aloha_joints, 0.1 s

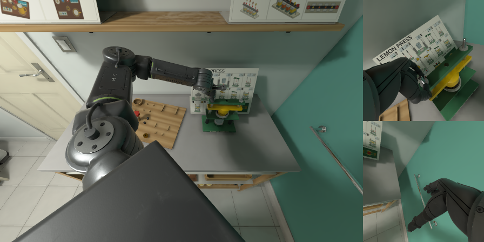R joints 132 57 -118 114 -97 67 -122, 520 -229 406, 0 0 -100, 100 0 0, 81, tips 13 -10 103, 18 89 104, 3 90 105, -11 90 102, -24 88 86. L joints 93 68 -107 111 48 -56 96, 557 305 222, 15 -25 -96, -86 -51 0, 8, tips 15 -24 90, 15 -53 92, 6 -37 54, -8 -35 48, -18 -35 43. Torso joints 819. Base. Head 48 52. Camera 104 56 662, 41 46 -79, 74 -67 0
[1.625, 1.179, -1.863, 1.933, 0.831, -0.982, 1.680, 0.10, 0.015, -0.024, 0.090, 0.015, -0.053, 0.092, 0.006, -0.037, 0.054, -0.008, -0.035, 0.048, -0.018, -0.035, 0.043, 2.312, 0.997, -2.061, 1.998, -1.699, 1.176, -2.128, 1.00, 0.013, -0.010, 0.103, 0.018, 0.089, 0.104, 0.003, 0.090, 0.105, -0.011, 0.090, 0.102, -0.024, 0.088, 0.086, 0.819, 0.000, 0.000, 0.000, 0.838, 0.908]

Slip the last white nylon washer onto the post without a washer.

[1.613, 1.177, -1.868, 1.929, 0.816, -0.972, 1.691, 0.00, 0.014, -0.028, 0.088, 0.016, -0.048, 0.089, 0.006, -0.037, 0.054, -0.008, -0.034, 0.049, -0.018, -0.034, 0.044, 2.313, 0.997, -2.061, 1.999, -1.699, 1.176, -2.127, 1.00, 0.013, -0.010, 0.103, 0.018, 0.089, 0.104, 0.003, 0.090, 0.105, -0.011, 0.090, 0.102, -0.024, 0.088, 0.086, 0.819, 0.000, 0.000, 0.000, 0.837, 0.908]
